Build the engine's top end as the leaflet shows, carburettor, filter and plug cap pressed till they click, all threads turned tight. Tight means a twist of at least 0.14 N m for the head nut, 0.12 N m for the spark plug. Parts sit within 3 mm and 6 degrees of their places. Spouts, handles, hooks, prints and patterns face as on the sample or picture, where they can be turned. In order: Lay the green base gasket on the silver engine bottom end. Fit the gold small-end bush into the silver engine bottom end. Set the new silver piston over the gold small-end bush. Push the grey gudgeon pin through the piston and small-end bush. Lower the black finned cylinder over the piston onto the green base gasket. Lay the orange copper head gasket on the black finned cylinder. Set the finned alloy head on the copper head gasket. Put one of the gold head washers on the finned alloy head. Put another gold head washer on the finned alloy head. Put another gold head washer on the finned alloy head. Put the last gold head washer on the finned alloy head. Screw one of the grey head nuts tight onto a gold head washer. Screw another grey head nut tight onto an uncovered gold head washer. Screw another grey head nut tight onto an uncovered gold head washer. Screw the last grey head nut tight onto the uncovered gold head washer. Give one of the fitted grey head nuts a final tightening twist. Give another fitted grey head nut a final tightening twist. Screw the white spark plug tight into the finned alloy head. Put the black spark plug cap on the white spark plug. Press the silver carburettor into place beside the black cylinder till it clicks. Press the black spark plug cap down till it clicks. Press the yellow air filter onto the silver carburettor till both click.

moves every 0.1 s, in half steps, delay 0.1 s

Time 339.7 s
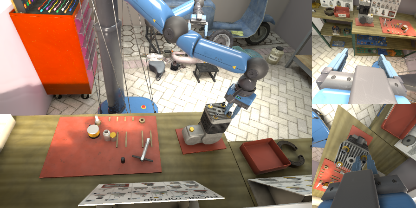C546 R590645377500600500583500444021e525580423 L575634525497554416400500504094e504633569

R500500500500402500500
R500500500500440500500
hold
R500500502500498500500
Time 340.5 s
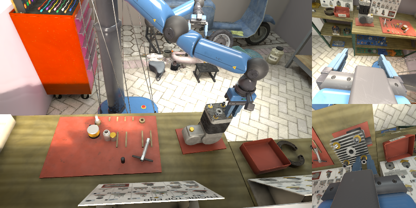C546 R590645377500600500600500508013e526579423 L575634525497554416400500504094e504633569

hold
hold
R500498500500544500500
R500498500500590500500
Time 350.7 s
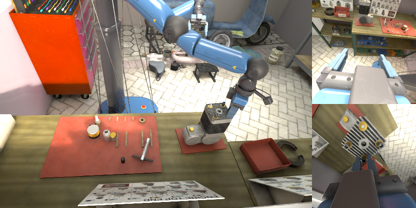C546 R590645376500600500544500590022e526579423 L575634525497554416400500504094e504633569

R498502500500492500500
R500500500500456500500
R500500500500416500500
R500500502500398500500
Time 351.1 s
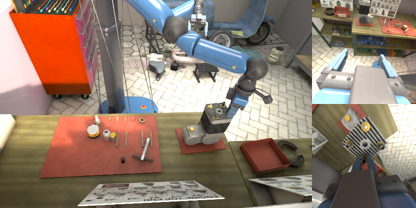C546 R590645377500600500530500595021e525580423 L575634525497554416400500504094e504633569

R500498502500396500500
R500498500500396500500
R500500500500396500500
R498500500500396500500
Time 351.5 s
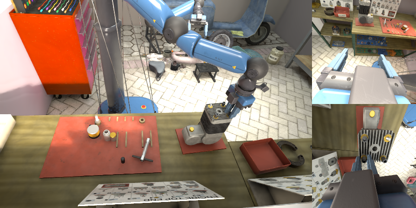C546 R590645377500600500453500588021e525580423 L575634525497554416400500504094e504633569

R498500500500394500500
R500500500500394500500
R500498500500396500500
R500498500500396500500
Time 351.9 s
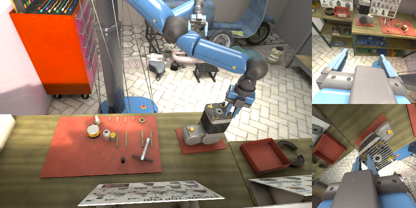C546 R590645377500600500404500527021e525580423 L575634525497554416400500504094e504633569

R500500500500396500500
R500500500498396500500
R500498500500396500500
R498500502500396500500
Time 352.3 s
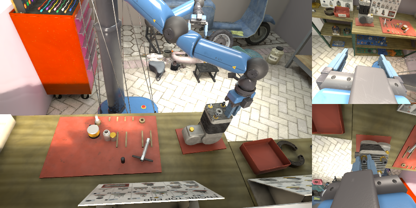C546 R590645376500600500414500450021e525580423 L575634525497554416400500504094e504633569

R498498500500396500500
R500500500500394500500
R500498500500396500500
R498500502500396500500
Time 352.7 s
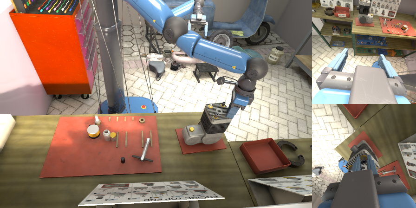C546 R590645377500600500477500403021e525580423 L575634525497554416400500504094e504633569

R500500500498396500500
R500500500498396500500
R500498502500396500500
R500498500500394500500
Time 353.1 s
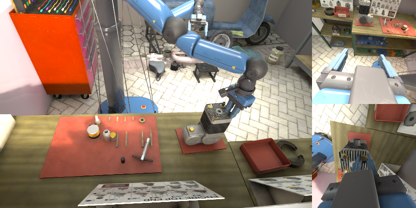C546 R590645377500600500554500416021e525581423 L575634525497554416400500504094e504633569

R500498500500394500500
R500500500500396500500
R500500500500404500500
R500500500500440500500
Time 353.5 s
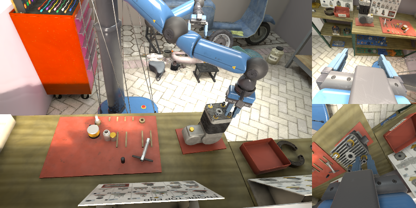C546 R590645377500600501598500481021e525580423 L575634525497554416400500504094e504633569

hold
hold
R498498500498500500479
hold
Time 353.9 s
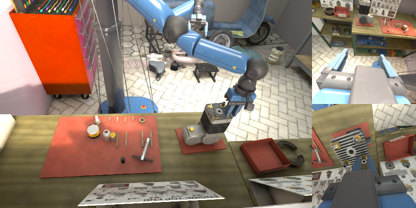C546 R590645377500600501600500507021e525579423 L575634525497554416400500504094e504633569

hold
hold
hold
hold
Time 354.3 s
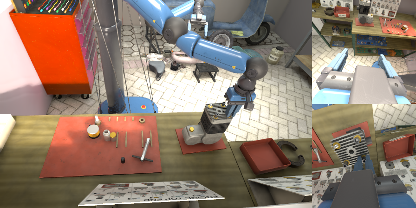C546 R590645377500600500600500507012e525581423 L575634525497554416400500504094e504633569

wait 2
R500500500502546500500
R500500500502590500500
R500500500500604500500
R500500500500606500500
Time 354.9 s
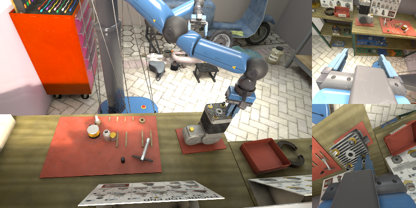C546 R590645377500600500596500473012e525580423 L575634525497554416400500504094e504633569

R500500500500606500500
R500500500500606500500
R500500500500606500500
R500498500500606500500
